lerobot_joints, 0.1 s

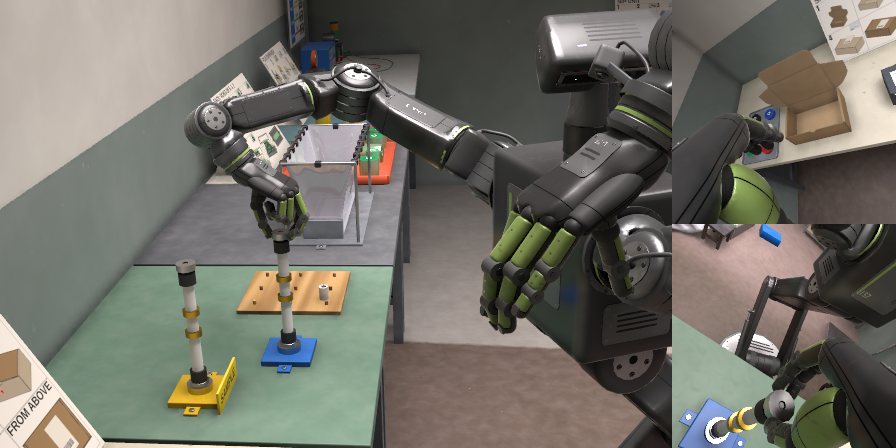R joints 126 47 -128 77 142 -112 -131, 411 -324 244, 0 -1 -100, -92 39 0, 24, tips 15 28 124, 23 67 124, 6 67 124, -10 40 63, -21 39 56. L joints 25 116 15 92 116 -90 8, 329 462 456, 0 0 -100, -100 0 0, 96, tips 15 12 123, 21 -106 124, 4 -106 125, -13 -107 122, -28 -104 102. Torso joints 350. Base. Camera 657 1010 757, -24 -91 -35, -96 27 -5
{"right_j1.pos": 125.7, "right_j2.pos": 47.0, "right_j3.pos": -127.8, "right_j4.pos": 77.0, "right_j5.pos": 142.0, "right_j6.pos": -112.2, "right_j7.pos": -131.0, "right_grip.pos": 25, "right_thumb_x.pos": 15.0, "right_thumb_y.pos": 28.1, "right_thumb_z.pos": 123.5, "right_index_x.pos": 23.3, "right_index_y.pos": 66.8, "right_index_z.pos": 124.2, "right_middle_x.pos": 5.8, "right_middle_y.pos": 66.8, "right_middle_z.pos": 124.1, "right_ring_x.pos": -9.7, "right_ring_y.pos": 40.4, "right_ring_z.pos": 62.9, "right_little_x.pos": -20.8, "right_little_y.pos": 39.3, "right_little_z.pos": 56.4, "left_j1.pos": 25.2, "left_j2.pos": 116.5, "left_j3.pos": 14.6, "left_j4.pos": 92.2, "left_j5.pos": 116.0, "left_j6.pos": -90.4, "left_j7.pos": 8.4, "left_grip.pos": 100, "left_thumb_x.pos": 15.0, "left_thumb_y.pos": 12.0, "left_thumb_z.pos": 123.1, "left_index_x.pos": 21.1, "left_index_y.pos": -105.7, "left_index_z.pos": 124.2, "left_middle_x.pos": 4.0, "left_middle_y.pos": -106.2, "left_middle_z.pos": 125.3, "left_ring_x.pos": -12.6, "left_ring_y.pos": -106.9, "left_ring_z.pos": 121.5, "left_little_x.pos": -28.2, "left_little_y.pos": -104.4, "left_little_z.pos": 102.2, "t1.pos": 350.2, "forward.pos": 0.0, "left.pos": 0.0, "turn_left.pos": 0.0}

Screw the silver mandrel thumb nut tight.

{"right_j1.pos": 125.1, "right_j2.pos": 55.9, "right_j3.pos": -122.8, "right_j4.pos": 79.8, "right_j5.pos": 144.3, "right_j6.pos": -103.0, "right_j7.pos": -105.7, "right_grip.pos": 9, "right_thumb_x.pos": 18.0, "right_thumb_y.pos": 53.7, "right_thumb_z.pos": 114.6, "right_index_x.pos": 22.3, "right_index_y.pos": 52.8, "right_index_z.pos": 121.3, "right_middle_x.pos": 6.0, "right_middle_y.pos": 51.8, "right_middle_z.pos": 119.4, "right_ring_x.pos": -9.8, "right_ring_y.pos": 40.4, "right_ring_z.pos": 60.5, "right_little_x.pos": -20.4, "right_little_y.pos": 40.0, "right_little_z.pos": 55.3, "left_j1.pos": 25.1, "left_j2.pos": 116.6, "left_j3.pos": 14.7, "left_j4.pos": 92.1, "left_j5.pos": 116.0, "left_j6.pos": -90.4, "left_j7.pos": 8.4, "left_grip.pos": 100, "left_thumb_x.pos": 15.0, "left_thumb_y.pos": 12.0, "left_thumb_z.pos": 123.1, "left_index_x.pos": 21.1, "left_index_y.pos": -105.7, "left_index_z.pos": 124.2, "left_middle_x.pos": 4.0, "left_middle_y.pos": -106.2, "left_middle_z.pos": 125.3, "left_ring_x.pos": -12.6, "left_ring_y.pos": -106.9, "left_ring_z.pos": 121.5, "left_little_x.pos": -28.2, "left_little_y.pos": -104.4, "left_little_z.pos": 102.2, "t1.pos": 349.5, "forward.pos": -0.1, "left.pos": 0.0, "turn_left.pos": 0.0}
